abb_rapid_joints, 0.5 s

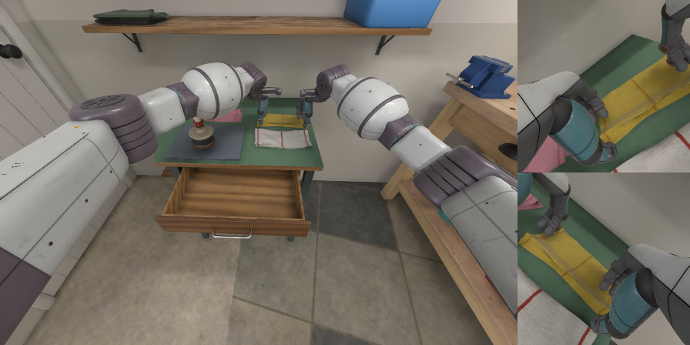R joints 105 26 -58 61 52 -60 18, 1042 -176 786, 4 2 -100, 98 20 5, 46, tips 21 25 153, 30 91 155, 5 91 154. L joints 118 14 -86 51 58 -53 40, 1062 17 783, 5 0 -100, -99 11 -5, 47, tips 22 -25 153, 30 -91 155, 6 -92 154. Torso joints 288. Base. Head 2 46. Camera 257 3 1238, 69 2 -72, 3 -100 0
T_ROB_R: MoveAbsJ [104.7,26.2,-58.5,60.5,51.8,-60.2,17.7], vmax, fine, tool0;
T_ROB_R: g_MoveTo 45.8;
T_ROB_R: Set_thumb [20.7,24.7,153.3];
T_ROB_R: Set_index [29.8,90.9,154.6];
T_ROB_R: Set_middle [5.4,90.9,154.2];
T_ROB_L: MoveAbsJ [117.8,13.8,-86.4,51.4,58.3,-53.4,39.7], vmax, fine, tool0;
T_ROB_L: g_MoveTo 46.6;
T_ROB_L: Set_thumb [21.5,-24.6,153.3];
T_ROB_L: Set_index [29.8,-91.4,154.6];
T_ROB_L: Set_middle [5.6,-91.7,154.5];
Set_torso [288.3];
Set_base [0.0,0.0,0.0];
Set_head [2.0,46.0];

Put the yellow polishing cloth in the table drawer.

T_ROB_R: MoveAbsJ [104.5,24.6,-58.5,57.1,51.2,-58.3,16.4], vmax, fine, tool0;
T_ROB_R: g_MoveTo 45.9;
T_ROB_R: Set_thumb [20.9,25.1,153.3];
T_ROB_R: Set_index [29.7,90.4,154.6];
T_ROB_R: Set_middle [5.4,90.7,154.1];
T_ROB_L: MoveAbsJ [117.1,12.8,-86.3,49.8,57.7,-52.6,39.6], vmax, fine, tool0;
T_ROB_L: g_MoveTo 46.3;
T_ROB_L: Set_thumb [21.3,-24.1,153.3];
T_ROB_L: Set_middle [5.5,-92.5,154.5];
Set_base [-0.3,0.0,0.0];
